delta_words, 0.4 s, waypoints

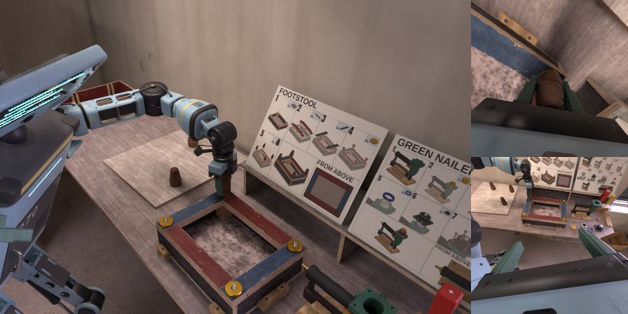R -393 459 488, 63 56 54, 75 -28 -59, 110. L -45 798 1040, 0 100 0, 47 0 88, 46. Base. Camera 923, 0 54 84, 100 1 0

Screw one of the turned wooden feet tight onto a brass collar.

R left 1 tipaway 0 L right 0 cw 1 close 9 B500500500
